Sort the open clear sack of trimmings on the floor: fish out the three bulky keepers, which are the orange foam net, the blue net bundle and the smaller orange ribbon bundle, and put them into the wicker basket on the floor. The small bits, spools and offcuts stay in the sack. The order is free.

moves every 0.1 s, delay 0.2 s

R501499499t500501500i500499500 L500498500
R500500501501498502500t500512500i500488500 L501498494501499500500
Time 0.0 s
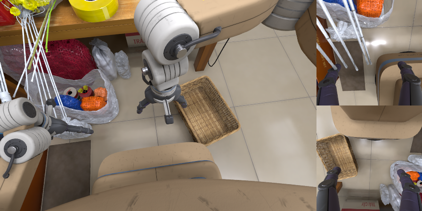C569 R504618294500600500401500488126t500426646i500574647e551536309 L419644278500600500599500513126t500575646i500426647e411602216

R498503503503494505500e507495502 L503497485504498501500
R497506505504491507500t500510499i500490499e510491503 L505497477505494501500
R497507506505489509500t500507499i500497499e512493503 L508498471504490501500t500499500i500501500
R497508507506487510500t500505500i500496500e517499504 L511500470502486501500t500488500i500512500
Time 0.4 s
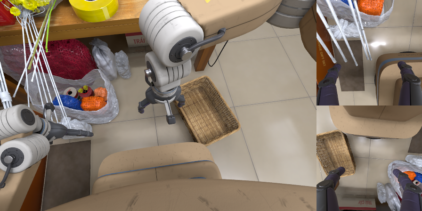C569 R503620295496600503402496482109t500437646i500562647e553535309 L420643274499600503599500515126t500575646i500426647e410601212

R496508507507487510500t500498501i500494501 L514501472501483500500
R496508507507487510500t500506502i500479501 L516502479501482499500t500490500i500511500
R495509507507487510500t500501500i500495500 L518502486500482499500t500493500i500511500
R495509507508487509500t500512500i500485500 L522502499500482499500t500494500i500504500
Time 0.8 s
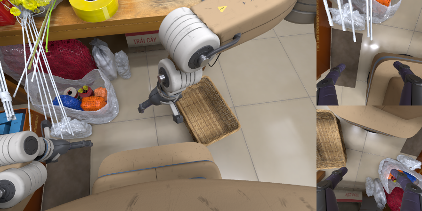C569 R501624299481598509408486463100t500440647i500556647e558534310 L425644262498600506593500536110t500563646i500437647e405597199

R495509507509487509500t500498499i500510499 L528503515500483499500t500495500i500504500
R496509507510488509500 L529503529500486498500t500499500i500501500
R496509507510488509500 L526503540501489498500t500498501i500513500
R495509507510489509500 L520502547501491499500t500499500i500503500
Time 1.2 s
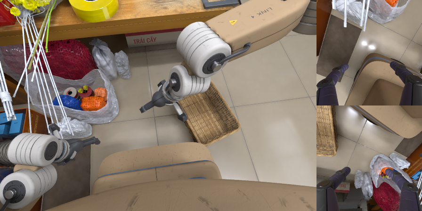C569 R498628302466593516420480444086t500446647i500549647e566540311 L435646265497600506581499559096t500556647i500444647e404597202

R494509507511489509500 L515502551501491500500i500503500
R493509507512489508500e518517495 L507503550500489501500t500488499i500513499
R492509508512489507500 L499504551499488502500t500499499i500497499
R490508508513489507500 L493503551498488504500
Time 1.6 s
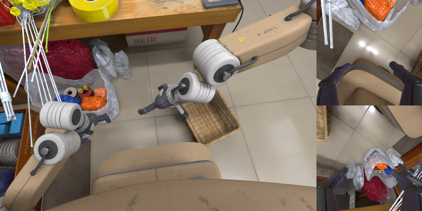C569 R495632305452585523433482428098t500443646i500557647e575548310 L442648285497600505571499570088t500554647i500450647e415603221

R489508508514490507500 L488502552497488505500i500491500
R488507507514491506500 L484502549497488506500
R488507507514491505500 L481502549497487507500
R488506506514492505500 L479503545498487507500
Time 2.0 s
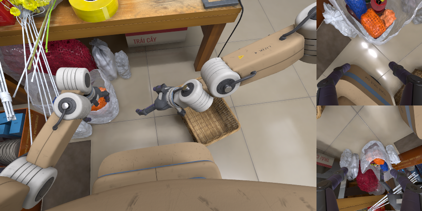C569 R490637309441575530446492416098t500443646i500557647e580555307 L439650307490599499557507582089t500554646i500448647e424602242

R489504505513493504500e500521491 L477504540500488506500
R491504503512494503500e501522490 L478505533501489505500
R492503502510496503500e500518491 L480506526501490504500
R495501501507497502500e499512494 L485504516501492503500
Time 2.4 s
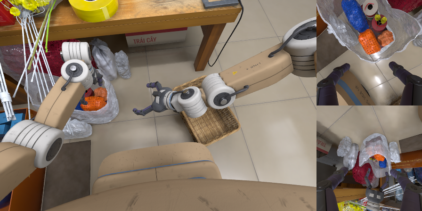C569 R486639312434566537456507410098t500443646i500557647e579562304 L430652326481598492540515590090t500554646i500447647e430592263

Re499505497 L493501506
R500499499501500501500 L497499500502500501500
R499499499
hold
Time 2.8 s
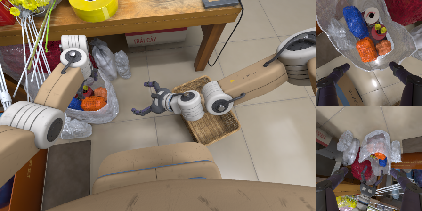C569 R484640313431561540460513410098t500443646i500557647e579567302 L425654332479597491531516594090t500554646i500447647e432584272

hold
hold
L500498499
R501497499 L500497498
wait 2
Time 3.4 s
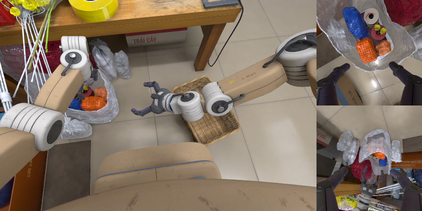C569 R484640313431561540459513410098t500443646i500557647e579568301 L425654332479597492532515594090t500554646i500447647e432585271

L499498499
hold
R500499499 L500499499
R499505498e510520492 L500505498e504503505
R499514498499500500500e519542482 L500513498499500500500e507511507
R501522498e521554477 L501521498e509517509
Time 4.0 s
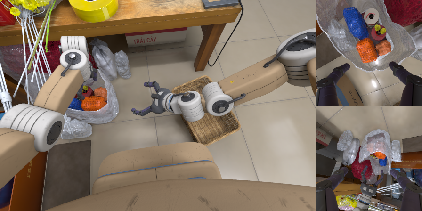C569 R484640313431561540459513410098t500443646i500557647e580567301 L425654332479597492532515594090t500554646i500447647e432586271

R501524499e516553476 L501524498e511517510
R501523500e511548477 L500523499e511516510
R500520501e509544479 L500519500e509516510
R500512501501500500500e507539482 L500510501e506515511
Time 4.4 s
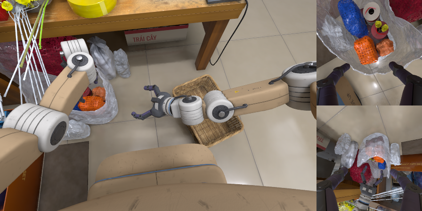C569 R484642309431562538460512409098t500443646i500557647e587581290 L425656327479597491531516594090t500554646i500447647e436585270

R500502501502500500500e505527484 L500501501501500501500e507505511
Re502512490 Le507497507
hold
hold
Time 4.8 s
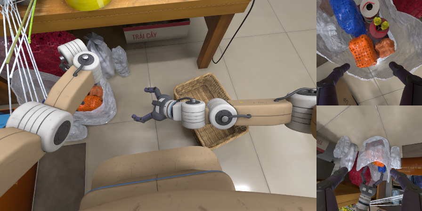C569 R483639304431561538461513409098t500443646i500557647e590588277 L424653322479597492530515594090t500554646i500447647e438583267

R500500499
L498499498500499500500
L490503496500496500500
L481509494500492500500
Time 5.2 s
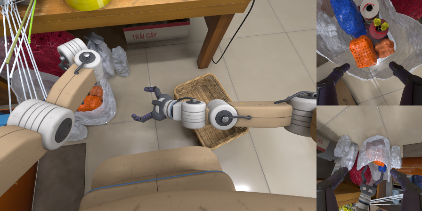C569 R483639304431561539461513409098t500443646i500557647e590588276 L424653322478597492530515594090t500554646i500447647e438582268

L478517492499491500500
L479523490499492500500
L485525491500495501500
L489525492501497501500
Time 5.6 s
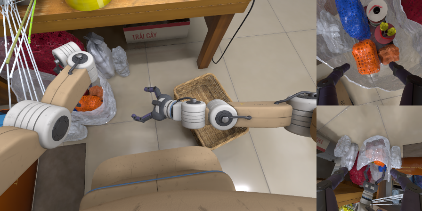C569 R483639304431561539461513409098t500443646i500557647e590588276 L417658320479597488521516596090t500554646i500447647e436582268

L494520495501498500500
L496515496
L498508498
hold
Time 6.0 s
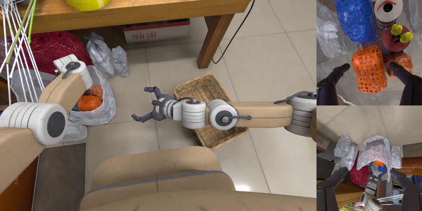C569 R483639304431561539461513409098t500443646i500557647e590588276 L412668317479597487515517597090t500554646i500447647e434581269

hold
Lt500492500i500506500
Lt500486500i500512500
Li500512500
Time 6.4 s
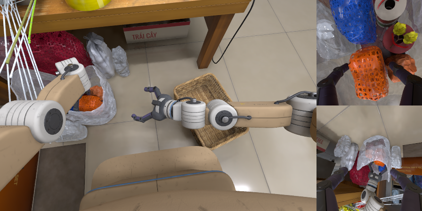C569 R483639304431561539461513409098t500443646i500557647e590588276 L412671317480597487515516598090t500554646i500447647e433581269

Li500512500
Li500512500
Lt500497500i500510500
Lt500491500i500505500
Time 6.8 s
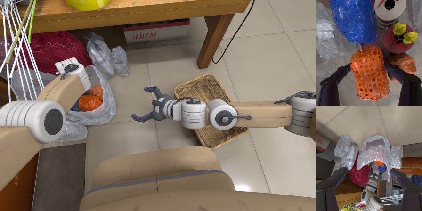C569 R483639304431561539461513409098t500443646i500557647e590588276 L412671317480597487515516598065t500541646i500459647e433581269

Lt500495500i500504500
Lt500495500
Lt500498500i500504499
Lt500492499i500511498
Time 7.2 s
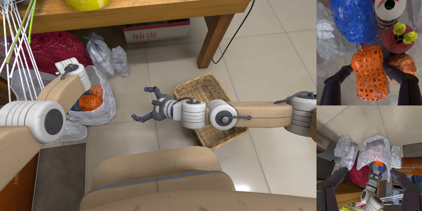C569 R483639304431561539461513409098t500443646i500557647e590588276 L412671317480597487515516598053t500535646i500466647e433581269

Lt500487497i500519495
Lt500486497i500520495
Li500514497
Lt500495500i500506500
Li500502501
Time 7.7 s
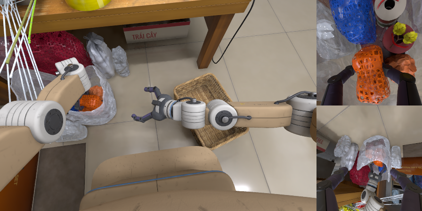C569 R483639304431561539461513409098t500443646i500557647e590588276 L412671317480597487515516598030t500526644i500479644e433581269

Lt500498501i500501501
Lt500498500i500501500
Lt500499500
L501498498i500502500
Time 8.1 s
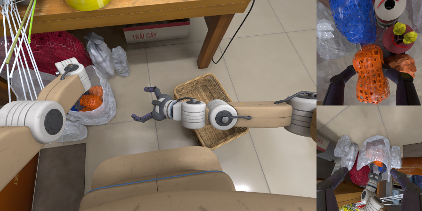C569 R483639304431561539461513409098t500443646i500557647e590588276 L412671317480597487515516598028t500524645i500480646e433581269

Li500502500
Lt500499500i500501500
hold
hold
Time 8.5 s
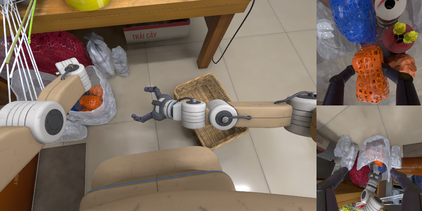C569 R483639304431561539461513409098t500443646i500557647e590588276 L412671317480597487515516598031t500525646i500477647e434581269

L501483501500502501500t500499500
L502467503500504503500
L504456506499507506500e505500500
L504452508497510507500
L505449511496513508500
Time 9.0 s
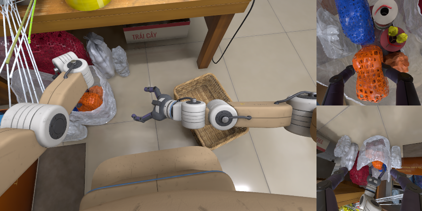C569 R483639304431561539461513409098t500443646i500557647e590588276 L412662318476596488519516597032t500526646i500477647e435582268

L505447512496514509500
L505448513495514508500i500502500
L506449515494514506500
L510453516493514501500
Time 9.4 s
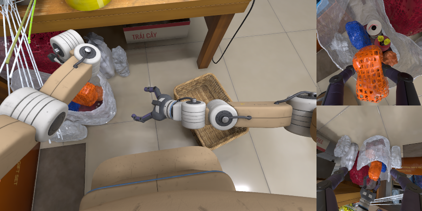C570 R486639306430561538462513409098t500443646i500557647e593589279 L417642325463592490534523591033t500526646i500477647e440578273

L514461516493512495500
L519473514495508489500
L521483511497504485500
L526486508498501482500
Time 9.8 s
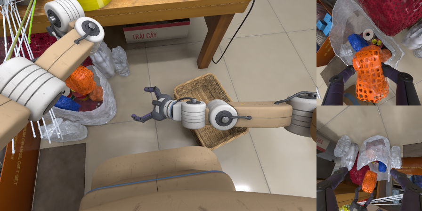C570 R486639306430561538462513409098t500443646i500557647e593589279 L422625333463592489551530581033t500526646i500476647e443565281

L529487506499499482500
L532489503501498482500
L534495498503497482500e501506497
L532508491505496484500e499523490
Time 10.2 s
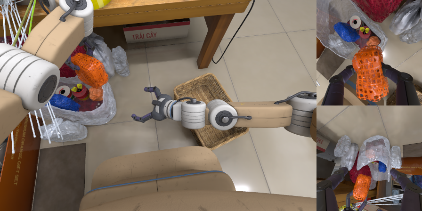C570 R486639306430561538462513409098t500443646i500557647e593589279 L435620337488598487558518579033t500526646i500476647e444559284

L530521484507495486500e495540480
L527531476506495489500e493550471
L524532471504496492500e496547467
L521527469500496495500e500536469
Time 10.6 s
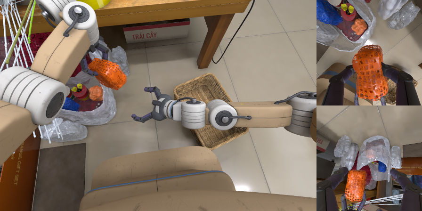C570 R486639306430561538462513409098t500443646i500557647e593589279 L450626333510599496555498583033t500526646i500476647e443569280

L519520470498496496500e503526474
L516515473497496497500e503519479
L512511478496497499500e503513485
L507505487
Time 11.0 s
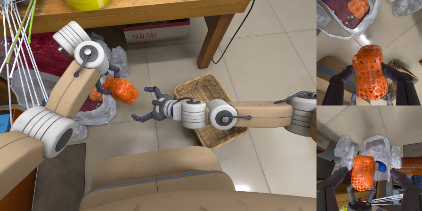C569 R483639304431561539461513409098t500443646i500557647e590588276 L456637319517598496551494586033t500526646i500476647e438585265

L503500495
hold
hold
hold
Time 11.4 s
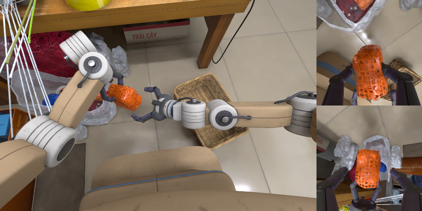C570 R486639306430561538462513409098t500443646i500557647e593589279 L462640316518598494548497588033t500526646i500476647e442589262

hold
L499498500
L499499501
hold
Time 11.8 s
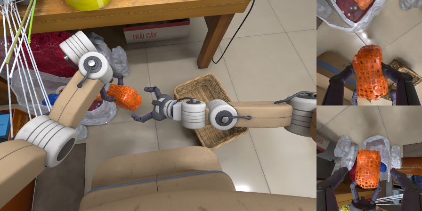C570 R486639306430561538462513409098t500443646i500557647e593589279 L462640317518598494548497588033t500526646i500476647e442589262

L500498499
hold
hold
hold
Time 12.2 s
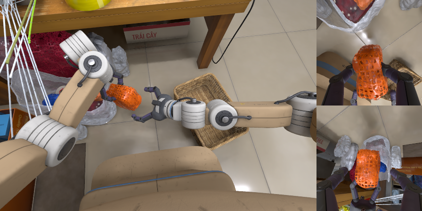C570 R486639306430561538462513409098t500443646i500557647e593589279 L462640317518598494548497588033t500526646i500476647e442589262

hold
R492500506499497503500
R484502512498495505500
R480506513498495504500
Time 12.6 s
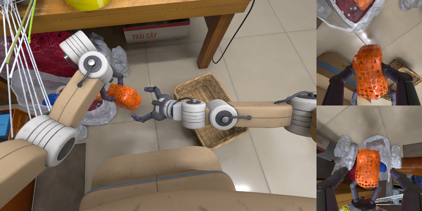C570 R485640306430561538462513408098t500443646i500557647e593589279 L462640317518598494548497588033t500526646i500476647e442589262

R480509511499497503500
R482510509
R486509506
R492504503
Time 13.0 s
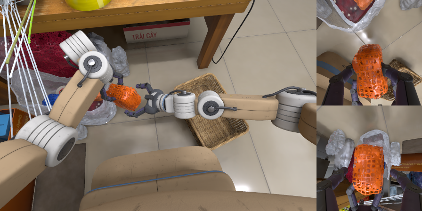C570 R477643311424557532467509406098t500442646i500557647e586589282 L462640317518598494548497588033t500526646i500476647e442589262

hold
hold
Rt500509500i500494500
Rt500515500i500488500
R500499500t500512500i500488500
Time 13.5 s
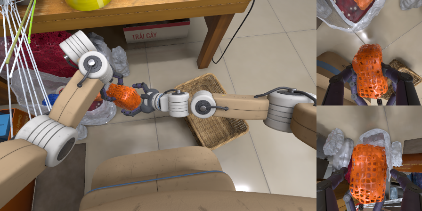C570 R474645313424557532467509406098t500442646i500557647e581590282 L462640317518598494548497588033t500526646i500476647e442589262

Ri500488500
Ri500488500
Rt500503500i500488500
Rt500506500i500489500
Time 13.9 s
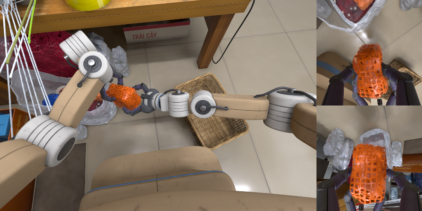C570 R474645313424557532467509406072t500456646i500544647e581590282 L462640317518598494548497588033t500526646i500476647e442589262

Rt500510500i500495500
Rt500504500i500499500
Rt500505499i500490498
Rt500510498i500481496
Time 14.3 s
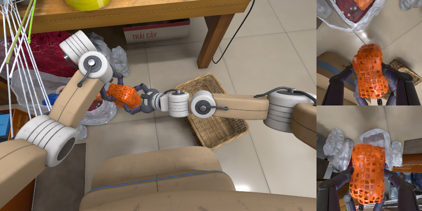C570 R474645313424557532467509406056t500461646i500534647e581590282 L462640317518598494548497588033t500526646i500476647e442589262

Rt500513497i500477494
Rt500513497i500480495
Rt500508499i500489498
Rt500504500i500495500
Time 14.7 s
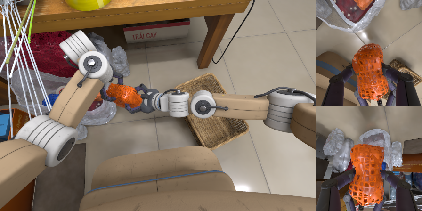C570 R474645313424557532467509406035t500470645i500521644e581590282 L462640317518598494548497588033t500526646i500476647e442589262

Rt500502501i500498501
Ri500499501 Li500503499
Rt500501500i500499500
Ri500498500
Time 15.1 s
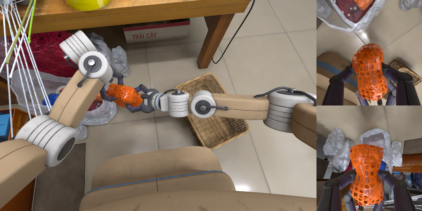C570 R474645313424557532467509406028t500473645i500518645e581590282 L462640317518598494548497588034t500526646i500476647e442589262

Rt500501500i500498500
Ri500498500
Rt500501500
Ri500498499
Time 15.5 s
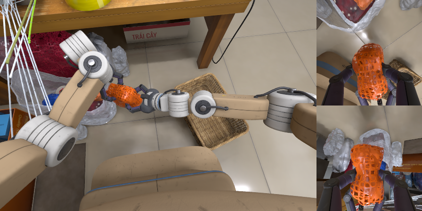C570 R474645313424557532467509406032t500472646i500520647e581590282 L462640317518598494548497588034t500526646i500476647e442589262

hold
hold
hold
Rt500501500i500498500
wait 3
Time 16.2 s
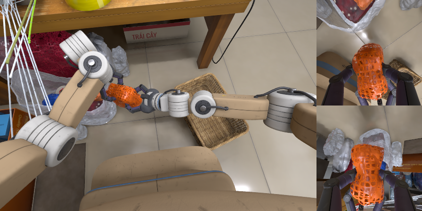C570 R474645313424557532467509406034t500472646i500522647e581590282 L462640317518598494548497588033t500526646i500476647e442589262

Lt500503500i500498500
Lt500516501i500484501
Lt500527500i500472500
Lt500525499i500472499
Li500482498
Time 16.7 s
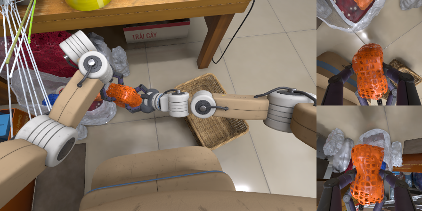C570 R474645313424557532467509406035t500471646i500523647e581590282 L462640317518598494548497588044t500532647i500471648e442589262

hold
hold
hold
hold
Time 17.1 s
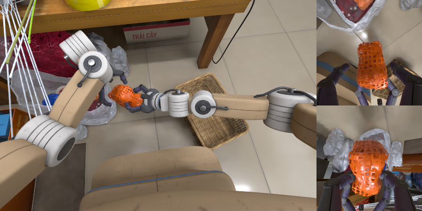C570 R474645313424557532467509406035t500471646i500523647e581590282 L462640317518598494548497588094t500556646i500445647e442589262

hold
R509497498501499499500 L496499501501499501500
R520496496502499497500 L492499503502498503500
R531497499503498492500 L488499504503497505500e497502498
R537499503505497488500 L485500506503497506500e496502497
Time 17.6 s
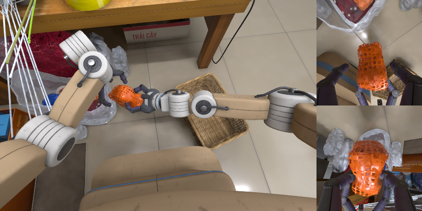C570 R475645312425557532467509406035t500471646i500523647e583589282 L461640317517598494548497588096t500556646i500444646e442589262

R539500507506496485500 L483500507504496506500e496501500
R538502510506495483500 L482500507504495507500t500496500i500503500
R537502511505494482500 L482498508504495508500t500494500i500505500
R537503512505494482500 L483497509504495509500t500497500i500501500
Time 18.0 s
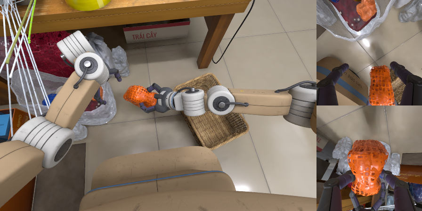C570 R490645314433566533473521406035t500471646i500523647e593585284 L455641320509600499544497590096t500556646i500444646e439590261

R538503513505494482500 L485495509504495509500t500496501i500506501
R537503512504493483500 L487493508502495509500t500501500i500501500
R537503512503493483500e504481513 L487493507501495509500t500497500i500509500
R537503513503493482500 L488493506501495509500t500502500i500501500
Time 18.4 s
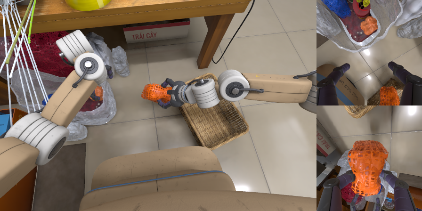C570 R507647319449579534489534406035t500471646i500523647e599578289 L447641324497600505537497593087t500552646i500448647e436589263

R538503514503492482500 L487494504501495509500t500499500
R538504513502492482500 L486495502500495509500i500497500
R536505513501492482500 L484497501500495510500
R534506513501491482500 L483497502500495510500
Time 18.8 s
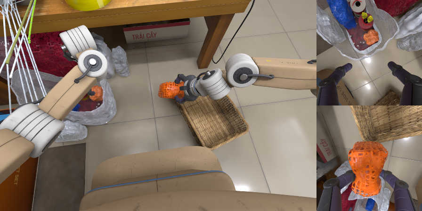C569 R520648322466587534507539408035t500471646i500523647e598570290 L438638326483598505531500595083t500551646i500452647e431584266

R531508513500491483500 L483497504499496509500
R529511513499492482500 L482496506498497509500
R526514513498492482500 L479498506498497510500
R524517512498491483500 L476501504498497510500
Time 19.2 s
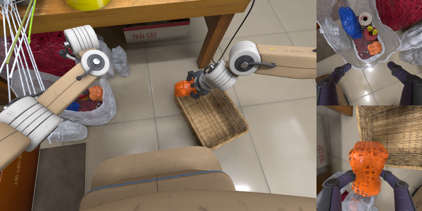C569 R536652328485593532529536411035t500471646i500523647e597565293 L431637327468595503524505597084t500550646i500450647e430581269

R520521509498491483500 L475506500499497508500
R517525506498491483500 L474510497499497506500
R514530502498490484500 L474513493500497505500
R511534498499490485500 L476513491501496505500
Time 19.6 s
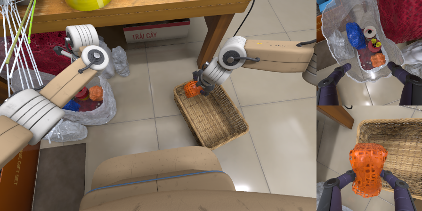C569 R546660333504596529548523415035t500471646i500523647e588565296 L420638329456590498518511598084t500550646i500450647e433579271

R507537493500490487500 L478513491501496505500
R504538491500491489500 L480513491500497504500
R502533492501493492500 L482511492500497503500
R500528493501495495500 L483511492501497503500
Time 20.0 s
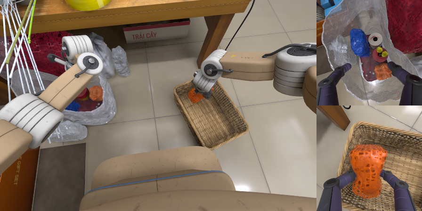C570 R555676335521594528564508424035t500471646i500523647e578573298 L413646327450586494511513599084t500550646i500450647e436581271

R499521495 L486509492501498502500
R499514497501499499500 L487508493501499502500
R500507498 L492504496
L497501497500499501500
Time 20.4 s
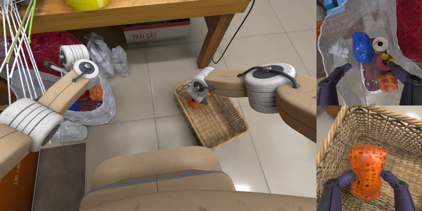C570 R556689333527592530570503429035t500471646i500523647e566581291 L405651324447584492506513599084t500550646i500450647e434583269

hold
hold
hold
hold
